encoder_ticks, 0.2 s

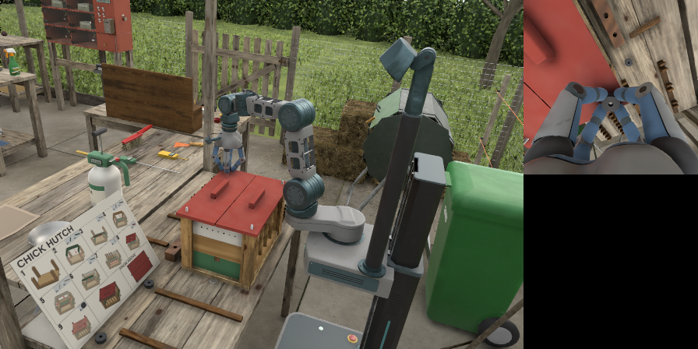R joints -18 36 7 97 -1 77 57, 553 -54 258, 0 0 -100, 27 -96 0, 23, tips 0 -21 156, 21 0 157, 0 21 157, -21 0 157. Torso joints 583. Base. Camera 6 1245 950, 26 -85 -45, -94 -33 8
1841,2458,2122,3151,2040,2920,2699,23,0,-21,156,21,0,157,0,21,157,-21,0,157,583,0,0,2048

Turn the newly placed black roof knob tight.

1808,2503,2133,3135,2039,2923,2995,8,0,4,143,-14,0,132,0,-15,132,16,0,132,583,0,0,2048
